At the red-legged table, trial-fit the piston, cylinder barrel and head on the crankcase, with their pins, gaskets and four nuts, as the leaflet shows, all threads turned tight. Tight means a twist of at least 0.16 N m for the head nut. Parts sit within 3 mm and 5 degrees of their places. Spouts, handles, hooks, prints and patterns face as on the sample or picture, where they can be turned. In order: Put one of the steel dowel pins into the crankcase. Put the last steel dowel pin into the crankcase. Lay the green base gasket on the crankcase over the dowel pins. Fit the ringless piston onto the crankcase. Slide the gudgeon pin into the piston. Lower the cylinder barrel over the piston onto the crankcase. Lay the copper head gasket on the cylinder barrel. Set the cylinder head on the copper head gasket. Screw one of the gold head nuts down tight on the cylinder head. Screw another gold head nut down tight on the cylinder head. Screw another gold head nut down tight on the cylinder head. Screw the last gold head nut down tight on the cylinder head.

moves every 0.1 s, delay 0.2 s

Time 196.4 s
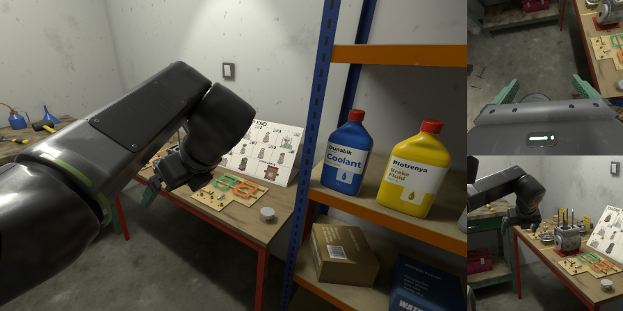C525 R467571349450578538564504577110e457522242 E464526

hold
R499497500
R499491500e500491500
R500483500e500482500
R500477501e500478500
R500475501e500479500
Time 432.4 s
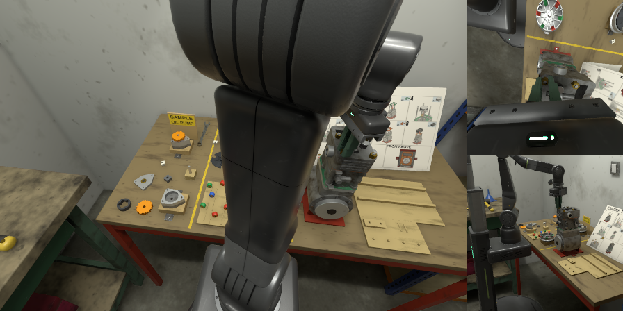C545 R569600346501600500499500600012e508509284 E509546

R499501500501557500500
R499501500501557500500
R499501500501557500500
R499501500501557500500
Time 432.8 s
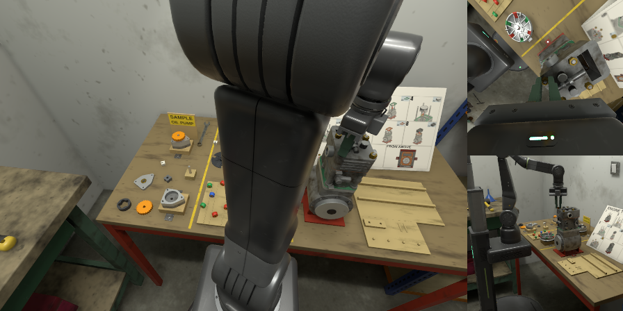C545 R569600346501600500574500567012e508509284 E509546

R499501500501557500500
R499501500501553500510
R499501500500533500505
R499501500500512500500
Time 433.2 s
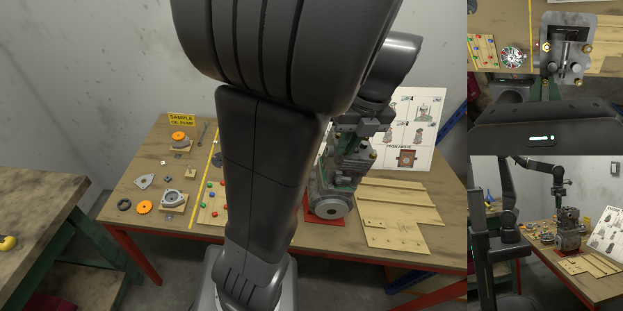C545 R568600346500600500600500499012e508509284 E509546

hold
hold
hold
hold
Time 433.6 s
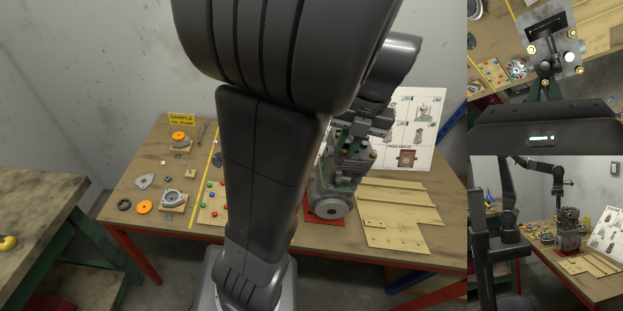C545 R568601346500600500592500460017e508509284 E509546

hold
R500500500500477500500
R500500500500453500500
R499500500500444500500
R499499500500443500500
R500499500500443500500
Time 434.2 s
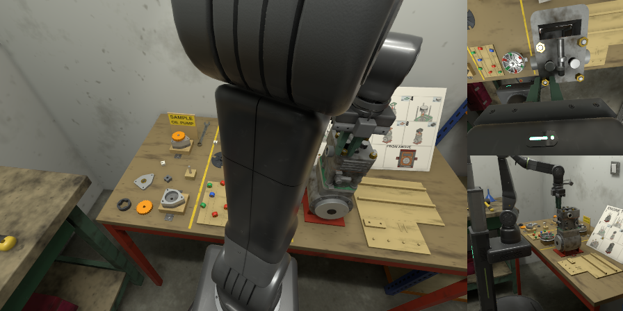C545 R568601346500600500599500483017e508509284 E509546

R500500500500444500500
R499500500500444500500
R499500500500444500500
R500500500500443500500
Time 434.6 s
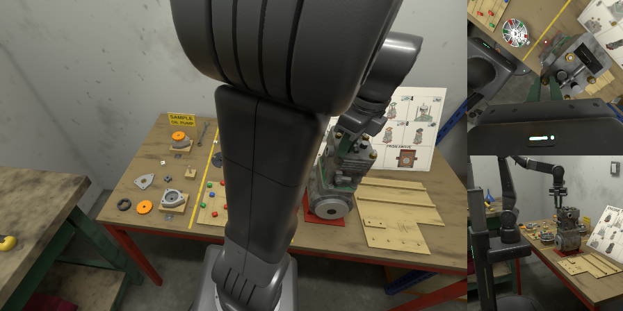C545 R568601346500600500571500571017e508509284 E509546

R500500500500443500500
R500500500500444500500
R499499500500444499500
R499499500500443499500
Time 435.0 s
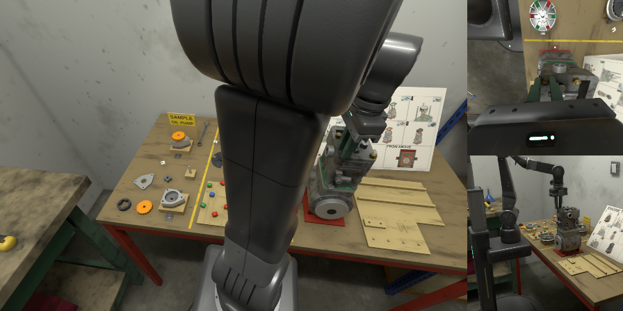C545 R568601346500600500504500600017e508509284 E509546

R499500499499443500500
R500500500499444500500
R500500500500444500500
R500500500500444500500
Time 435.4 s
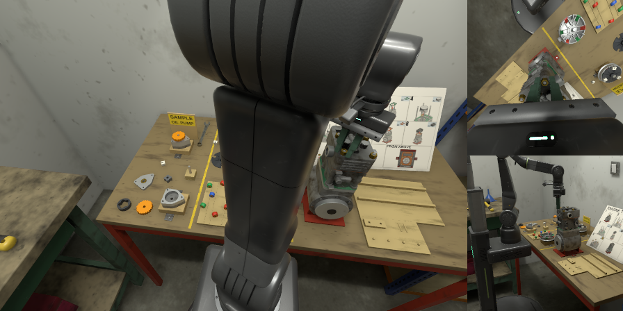C545 R568601346500600500421500561017e508509284 E509546

R500500500500443500500
R500500500500443499500
R499499500500444499500
R499499500499444500500
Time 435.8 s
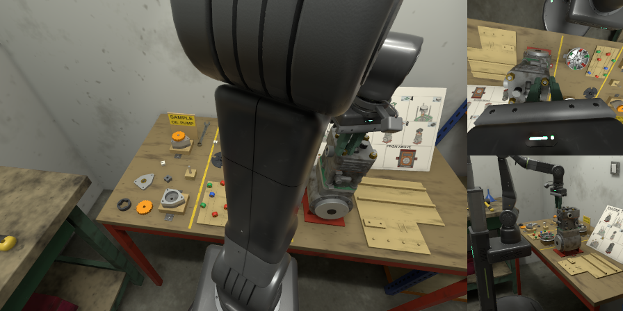C545 R568601346500600500402500481017e508509284 E509546

R500500500499443500500
R500500500500443500500
R499500500500444500500
R499500500500444500500
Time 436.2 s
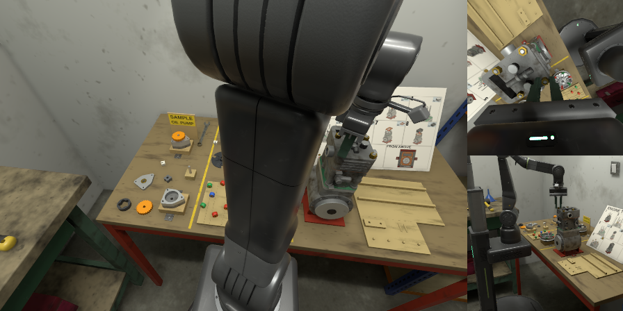C545 R568601346500600500450500413017e508509284 E509546

R500500500500444500500
R500499500500444500500
R499499500500447500483
R499500500500467500500
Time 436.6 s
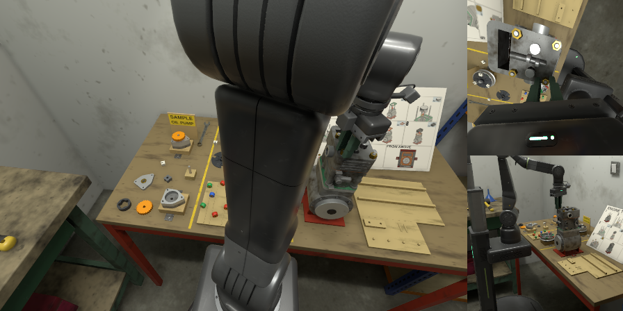C545 R568601346500600500522500402017e508509284 E509546

R500500500500488500500
hold
R499500500500504500500
R499500500501524500500
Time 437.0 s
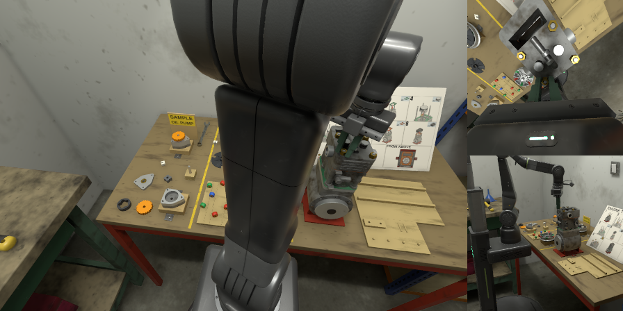C545 R568600346500600500574500433014e508509284 E509546

R499500500501545500500
R499500500500555500500
R499500500500556500500
R499500500501556500500
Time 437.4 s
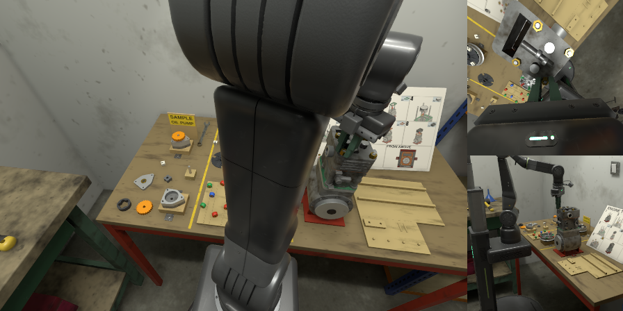C545 R568600346501600500547500412014e508509284 E509546

R499500500501557500500
R499500500501557500500
R499500500500556500500
R499500500500556500500
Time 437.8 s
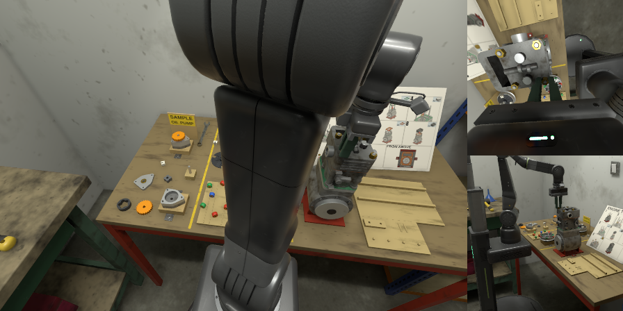C545 R568600346500600500464500407014e508509284 E509546

R499500500501557500500
R499500500501557500500
R499500500500556500500
R499500500500556500500
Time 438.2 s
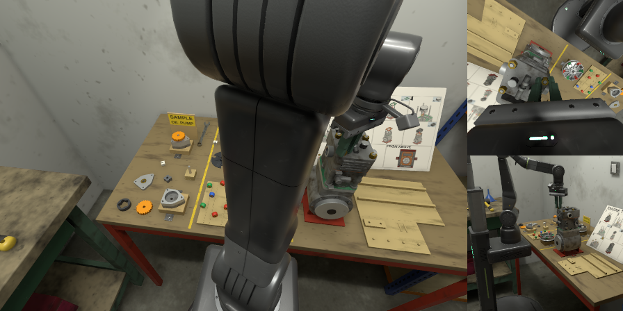C545 R568601346500600500406500465014e508509284 E509546

R499500499500557500500
R499500500500557500500
R499500500501556500500
R499500500501556500500
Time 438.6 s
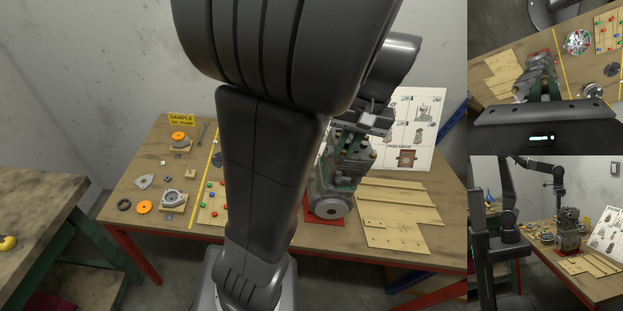C545 R568601346500600500412500547014e508509284 E509546

R499500500500556500500
R498500500500557500500
R498500500501557500500
R498500500501556500500
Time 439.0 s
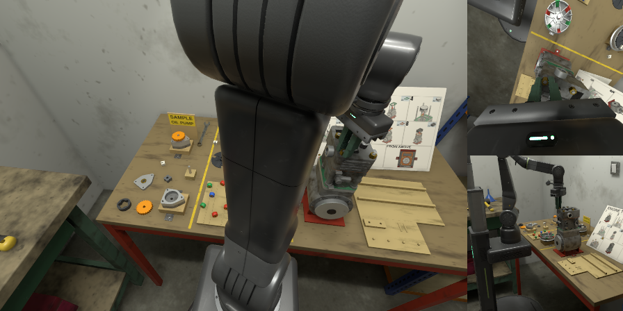C545 R569601346501600500477500597014e508509284 E509546

R498500500501556500500
R498500500501557500500
R499500500501557500500
R499500500501556500500
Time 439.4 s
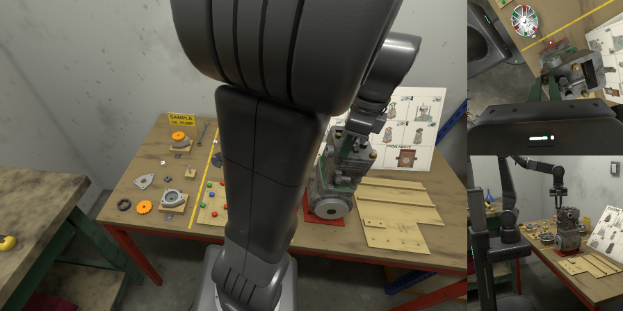C545 R568601346501600500558500581014e508509284 E509546

R499500500501556500500
R499500501501557500500
R499500501501553500500
R499500501500533500500
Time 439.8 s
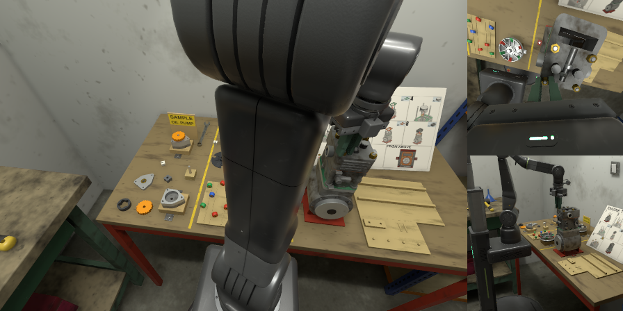C545 R568601346500600500598500521014e508509284 E509546

hold
hold
R499500500500500500500
hold
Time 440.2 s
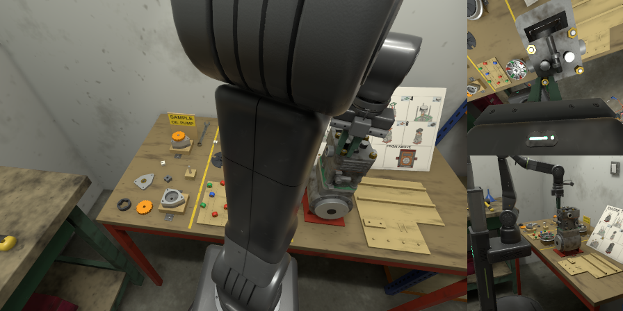C545 R568601346500600500592500460014e508509284 E509546

R499500500500500500510
R499500500500500500503
R499500500500496500500
R499500500500476500500
R500500500500455500500
R500500500500445500500
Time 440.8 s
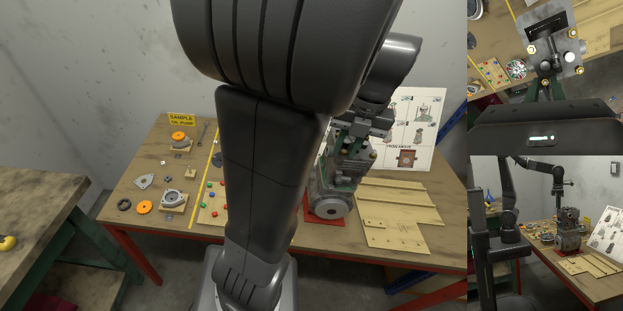C545 R568601346500600500592500462024e508509284 E509546

R500499500500444500500
R499499500500444500500
R499500500500443500500
R500500500500443500500
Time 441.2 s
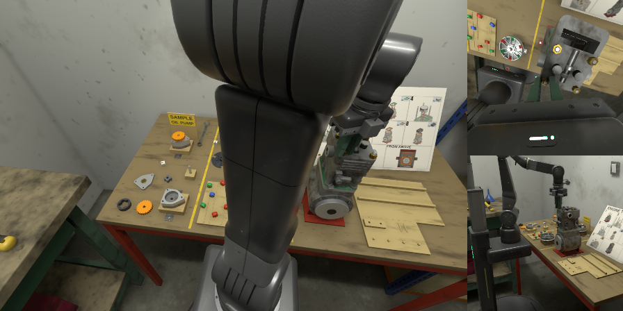C545 R568601346500600500597500525017e508509284 E509546

R500500500500444500500
R500500500500444500500
R499500500500443499500
R499500500500443499500
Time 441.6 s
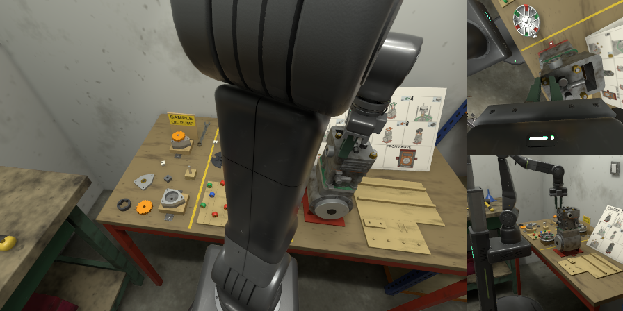C545 R568601346500600500545500589017e508509284 E509546

R499499500499444500500
R500499500499444500500
R500500500500443500500
R500500500500443500500
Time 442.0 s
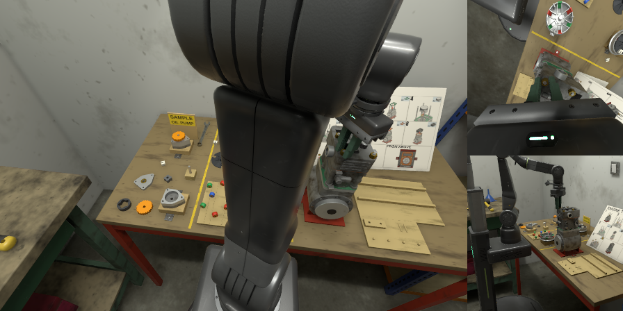C545 R568601346501600500453500588017e508509284 E509546

R500500500500444500500
R499500500500444500500
R499500500500444500500
R500500500500443499500
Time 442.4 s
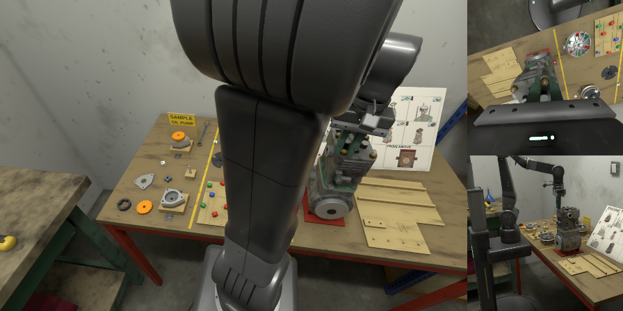C545 R568601346500600500406500533017e508509284 E509546

R500500500500443499500
R499499500499444500500
R499499500499444500500
R500500500500443500500
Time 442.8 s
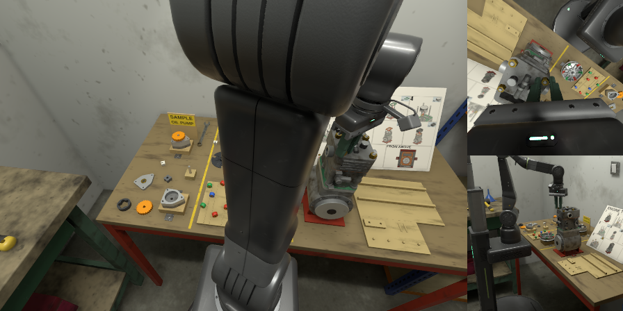C545 R568601346500600501419501442017e508509284 E509546

R500500499500443500500
R500500499500444500500
R499500500500444500500
R499500500500444500500
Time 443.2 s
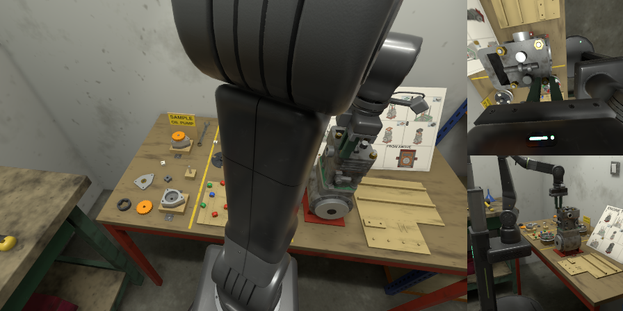C545 R568601346500600500480500402017e508509284 E509546

R500500500500447499483
R500499500500467500500
R499499500500488500500
hold
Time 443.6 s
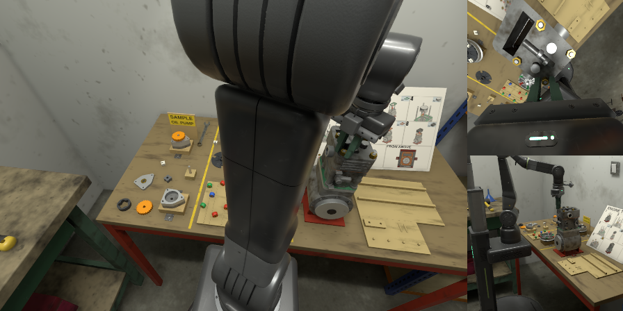C545 R568601346501600500566500425017e508509284 E509546

hold
hold
R499500500500504500500
R499500500500524500500
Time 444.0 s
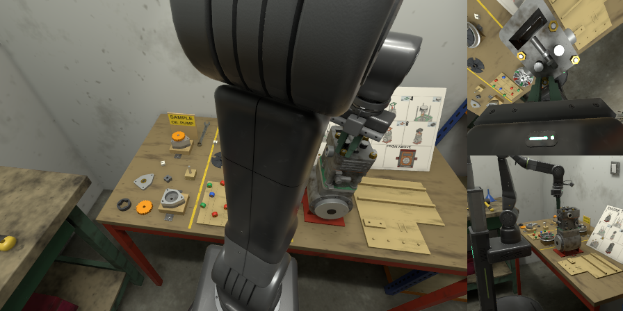C545 R568601346500600500574500433014e508509284 E509546

R499500500500545500500
R499500500500554500500
R499500500501556500500
R499500500501557500500
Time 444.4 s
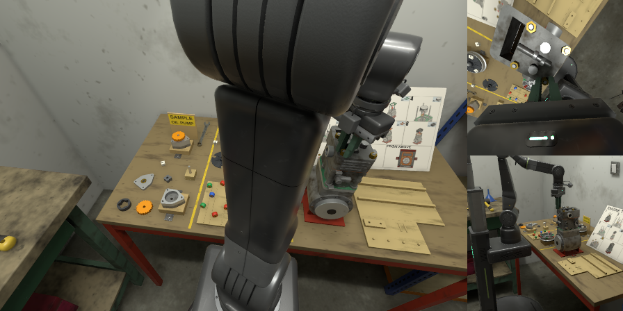C545 R568601346500600500537500407014e508509284 E509546

R499500500500557500500
R499500500500556500500
R499500500500556500500
R499500500501557500500
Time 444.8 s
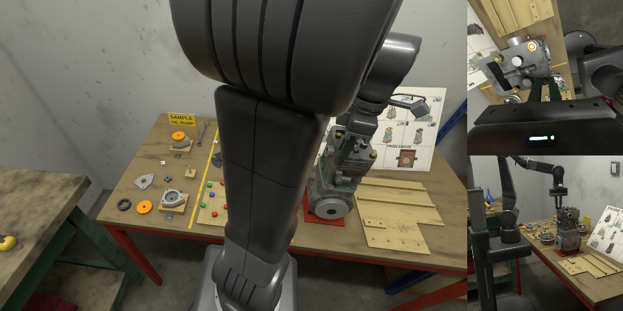C545 R568601346501600500455500411014e508509284 E509546

R499500500501557500500
R499500500501556500500
R499500499500556501500
R499500499500557501500
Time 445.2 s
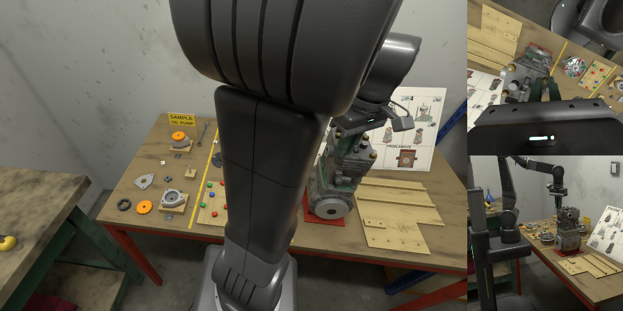C545 R568601346501600500403501475013e508509284 E509546

R499500499500557500500
R499500499501556500500
R499500499501556500500
R498500500501557500500
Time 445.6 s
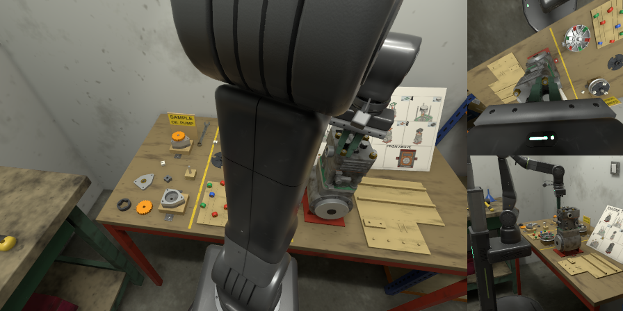C545 R568601346501600500417501556012e508509284 E509546

R498500500500557500500
R498500500501556501500
R498500500501556500500
R498500500501556500500
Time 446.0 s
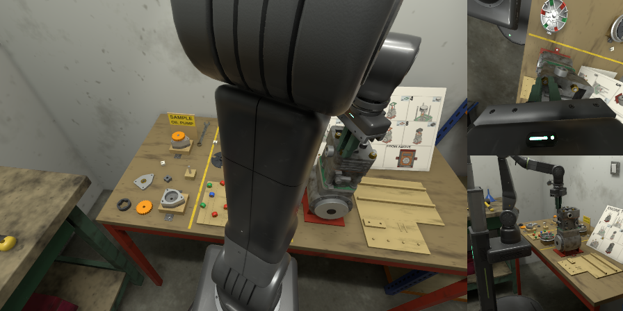C545 R568601346501600500488500599012e508509284 E509546

R498500500501557500500
R498500500501557500500
R498500500501556500500
R499500501501556500500
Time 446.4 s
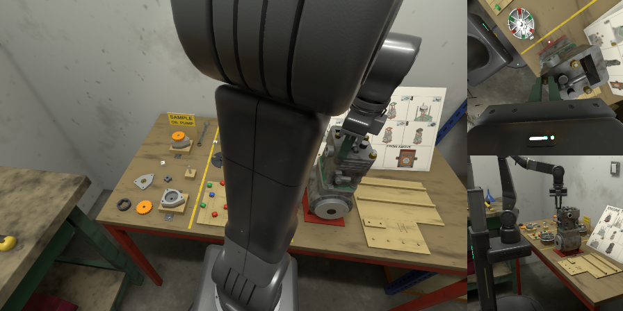C545 R568601346501600500567500574012e508509284 E509546

R499500501501557500500
R499500501501557500500
R499500501501552500500
R499500501501533500500
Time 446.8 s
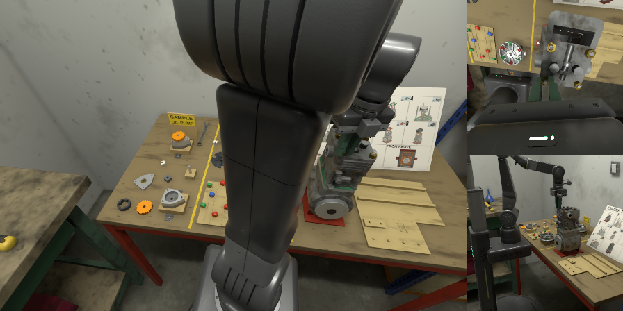C545 R568601346500600499600500499012e508509285 E509546

hold
hold
hold
R499500501501500499510
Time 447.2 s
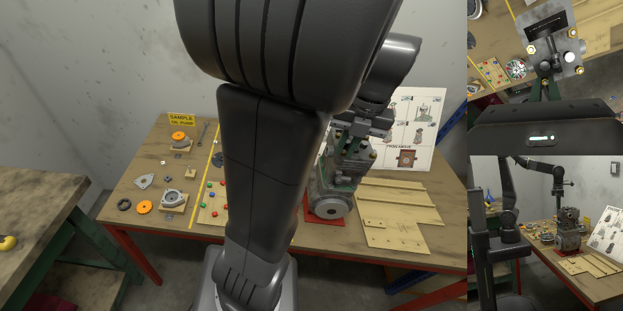C545 R568601346500600499592500460012e508509285 E509546

R499500501501500499505
hold
hold
hold
hold
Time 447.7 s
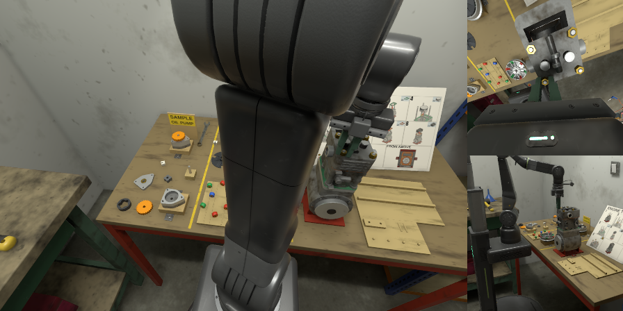C545 R568601346501600500592499460022e508509284 E509546

hold
hold
hold
hold
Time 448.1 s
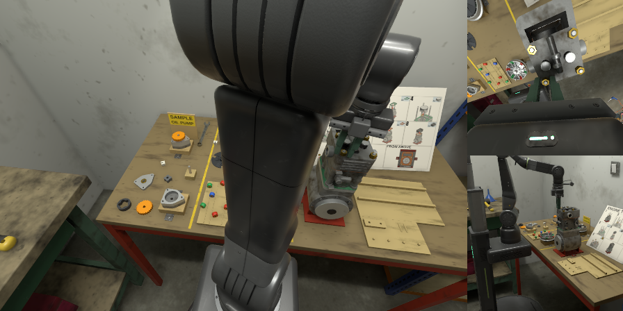C545 R568601346501600500592499460019e508509284 E509546

R500500500500487500500
R500500500500465500500
R500500500499450500500
R499499499499445500500
R499499500500445500500
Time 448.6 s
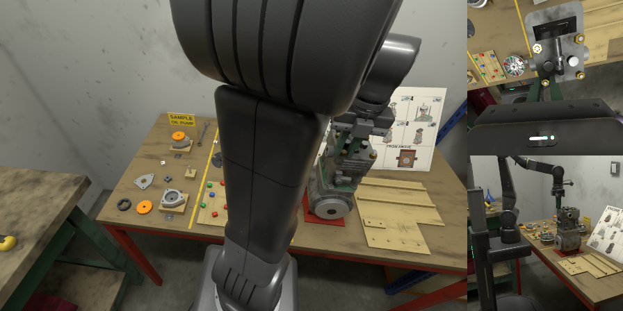C545 R568601346501600500599499484017e508509284 E509546

R499500500500445500500
R500500500500444500500
R500500500500444500500
R500500500499444500500
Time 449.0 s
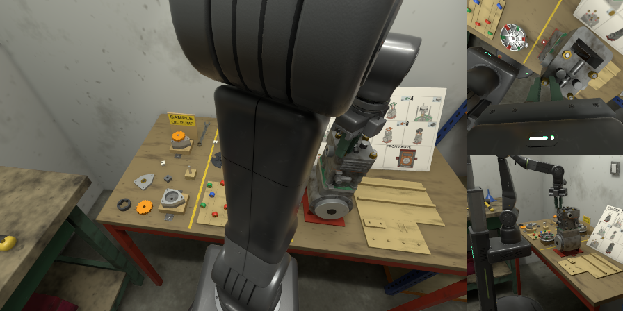C545 R568601346501600500579499561017e508509284 E509546

R499500500499444500500
R499500500500457500483
R500500499500480500500
R500499499500495500500
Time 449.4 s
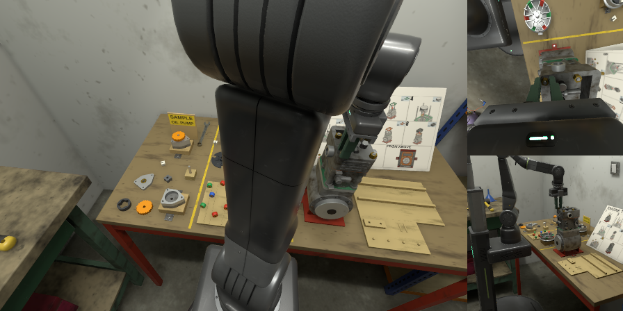C545 R568601346501600500517500599017e508509284 E509546

hold
hold
hold
R500499500500510500500
R500499500500527500500
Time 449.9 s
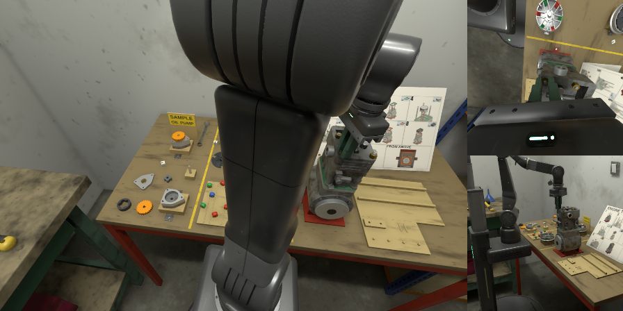C545 R568601346500600500488500599012e508509284 E509546

R500499500500538500500
R500499500500542500500
R500499500500542500500
R500499500500542500500
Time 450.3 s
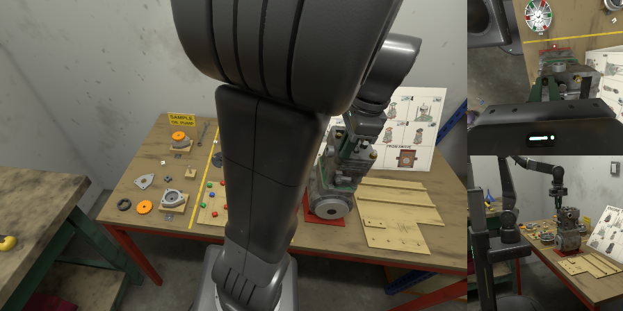C545 R568601346500600500522500597012e508509284 E509546

R500500500500534500500
R499499500500517500500
hold
R499499500501502500500
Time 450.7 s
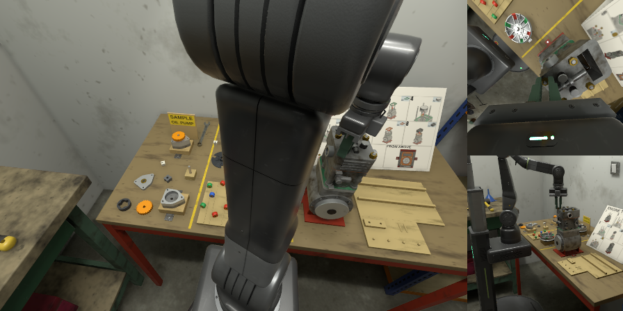C545 R568601346500600500572500570013e508509284 E509546

hold
hold
R499499500500501500510
R499499500500501500506
